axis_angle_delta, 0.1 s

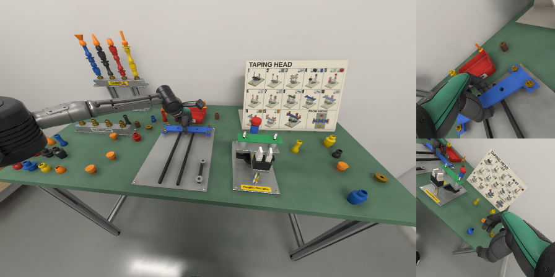R 318 -378 215, -1 0 -100, 98 18 -1, 42, tips 15 18 124, 23 75 125, 7 75 125, -10 40 66, -21 39 59. L 667 177 20, -1 0 -100, -100 0 1, 36, tips 15 -21 125, 24 -71 126, 7 -72 126, -10 -41 66, -22 -39 59. Base. Head 7 31. Camera 166 11 405, 75 10 -65, 12 -99 -2

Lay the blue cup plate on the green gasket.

right position: 0.0 0.0 0.0; gripper: 4.2; thumb: 0.0 0.1 0.0; middle: 0.0 0.0 0.0; little: 0.0 0.0 0.0
left position: 0.0 0.0 0.0; rotation: -0.25 -0.40 0.88 0.1; gripper: 1.9; thumb: 0.1 -1.6 -0.4; index: -0.1 0.8 -0.2; middle: -0.1 1.0 -0.3; ring: 0.0 0.0 -0.2; little: 0.1 0.0 -0.2
base: 0.0 0.0 0.0
